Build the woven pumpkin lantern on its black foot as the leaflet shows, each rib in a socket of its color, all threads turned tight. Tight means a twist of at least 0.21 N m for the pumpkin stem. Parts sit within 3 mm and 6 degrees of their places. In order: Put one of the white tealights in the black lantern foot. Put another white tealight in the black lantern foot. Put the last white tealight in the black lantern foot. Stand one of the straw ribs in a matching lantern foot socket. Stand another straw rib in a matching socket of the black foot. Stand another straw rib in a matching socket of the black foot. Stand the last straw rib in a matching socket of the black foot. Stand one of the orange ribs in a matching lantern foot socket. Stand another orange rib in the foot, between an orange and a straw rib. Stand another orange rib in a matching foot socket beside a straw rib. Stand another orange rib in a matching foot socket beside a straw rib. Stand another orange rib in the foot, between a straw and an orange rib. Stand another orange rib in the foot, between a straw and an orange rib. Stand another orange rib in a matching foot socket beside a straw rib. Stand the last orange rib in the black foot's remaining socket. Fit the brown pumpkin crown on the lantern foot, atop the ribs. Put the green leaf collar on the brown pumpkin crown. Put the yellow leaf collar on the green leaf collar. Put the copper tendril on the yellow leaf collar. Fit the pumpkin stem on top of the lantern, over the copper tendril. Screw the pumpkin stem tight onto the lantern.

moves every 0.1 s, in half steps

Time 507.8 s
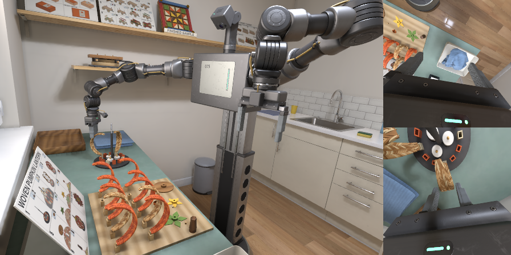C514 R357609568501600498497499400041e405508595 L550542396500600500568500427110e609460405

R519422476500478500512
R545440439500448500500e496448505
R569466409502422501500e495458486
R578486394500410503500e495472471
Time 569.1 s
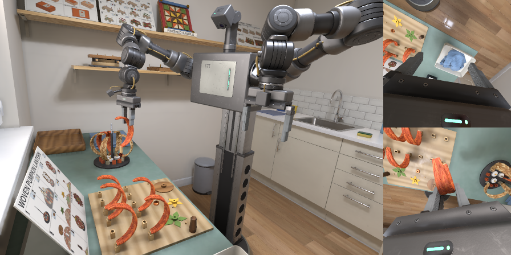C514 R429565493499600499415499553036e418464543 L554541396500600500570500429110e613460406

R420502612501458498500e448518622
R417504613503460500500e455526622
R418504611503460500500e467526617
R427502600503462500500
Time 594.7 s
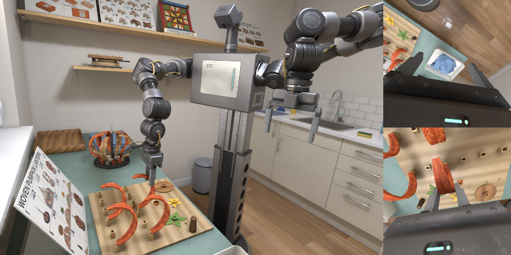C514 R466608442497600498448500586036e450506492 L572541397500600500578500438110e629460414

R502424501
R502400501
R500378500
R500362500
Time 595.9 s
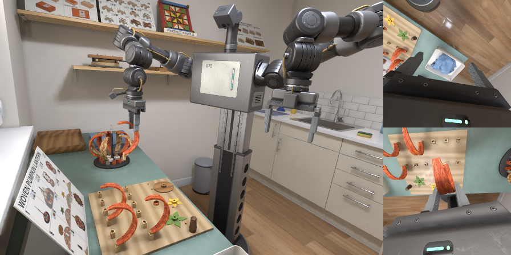C514 R441565472499600499433500574036e422469521 L572541397500600500578500437110e629460414

R411502611503480500500e436490610
R411502611503480500500e443496615
R412504609501480498500e454498614
R413504605501482498500
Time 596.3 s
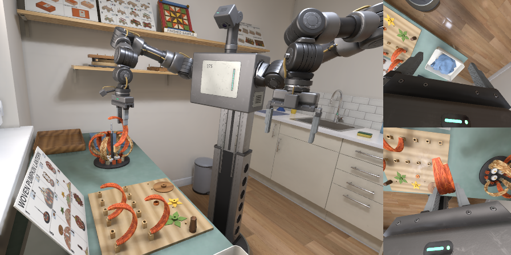C514 R423565494500600499423500564036e409468544 L572541397500600500578500438110e630460414

R422502596501484498500
R440502577502486501500e476516586
R459502552502490501500e483522560
R477500526e491516531
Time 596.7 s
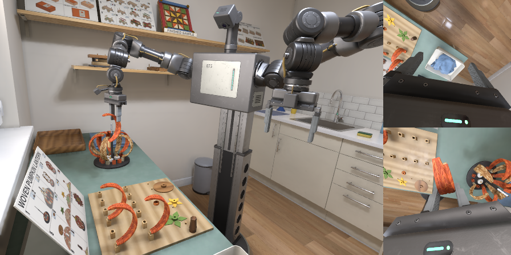C514 R412566507500600500418500557036e404471562 L572541397500600500578500438110e629460414

hold
hold
hold
hold
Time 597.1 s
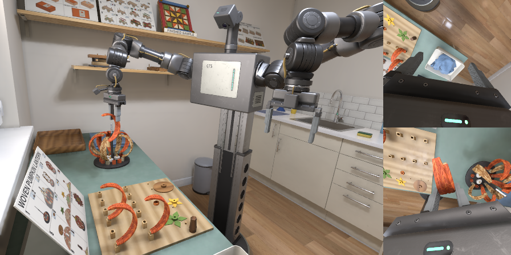C514 R411566508500600500418500557036e404472563 L572541397500600500578500438110e629460414

B500500492
B500500478
R500500503 L497500500 B500500461
R496502505 B500500448
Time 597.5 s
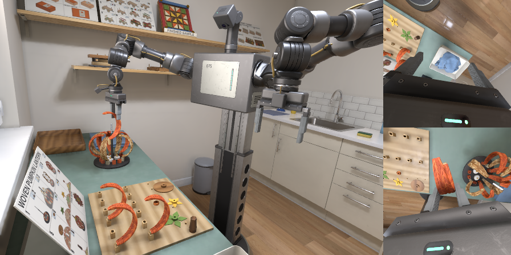C514 R409566516500600500421499562036e405472572 L564541396500600500574500433110e622460410

R495502506 L493498502 B500500437
B500500429
B500500425
B500500426
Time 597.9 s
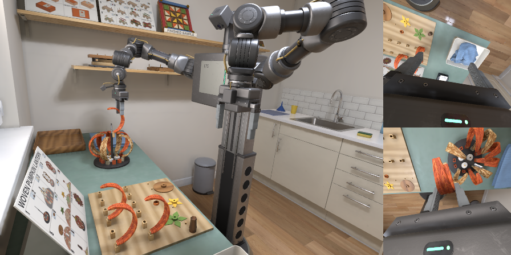C514 R405566550500600500437500577036e412472601 L529541399500600500558500418110e593460400

L502500501 B500500430
B500500437
B500500449
L503500500 B500500463
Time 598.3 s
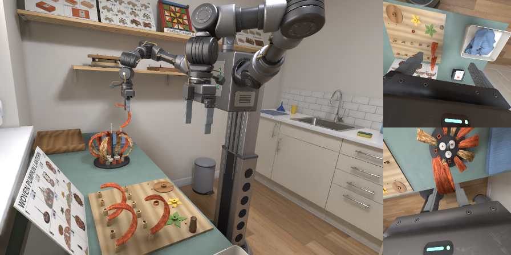C514 R407566575500600500451500587036e424472626 L504541405500600500543500410110e566460396

B500500478
R502498494 L505500497
L505500494
hold
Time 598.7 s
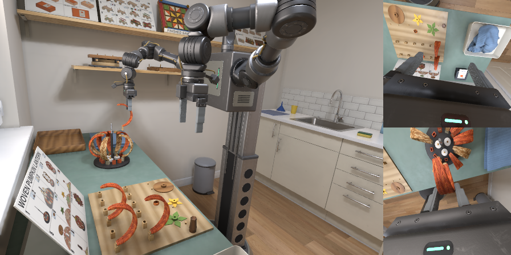C514 R408566579500600500453500588036e427472631 L502541406500600500541500409110e560460395

hold
hold
hold
R502518507499500502500
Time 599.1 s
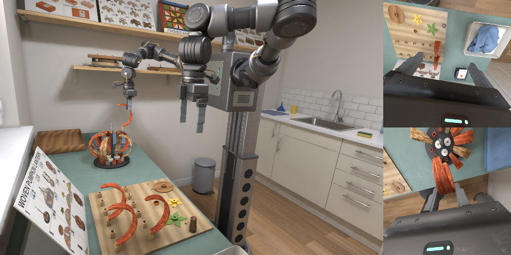C514 R408566579500600500453500588036e427472631 L502541406500600500541500409110e560460395

R505540509498500503500
R505570507
R502588504e484570500
R499602502
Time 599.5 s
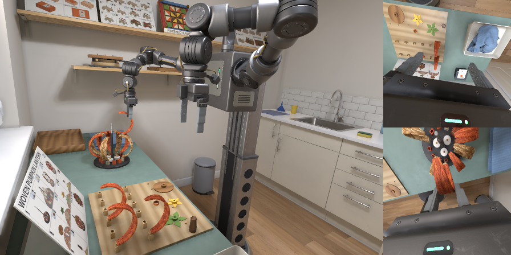C514 R409581580499600499453500588036e425481632 L502541406500600500541500409110e560460395

R499602502
R500592500
R501576498
R501558498e497554498
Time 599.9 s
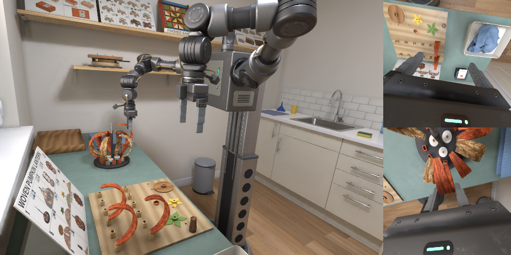C514 R409599580499600499453500588036e423494629 L502541406500600500541500409110e560460395

R502542501
R502528501
R500516500
hold
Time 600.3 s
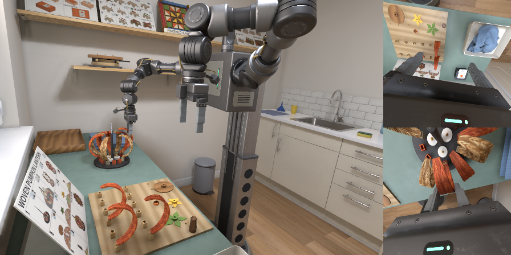C514 R409604580499600499453500588036e422500629 L502541406500600500541500409110e560460395

hold
hold
hold
R499506502498500499500
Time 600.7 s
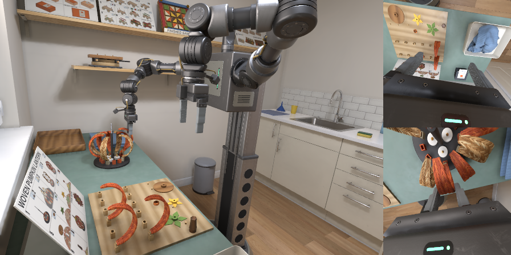C514 R409604580499600499453500588036e422500629 L502541406500600500541500409110e560460395

R499512502
R499516502
R500516500
R501520498
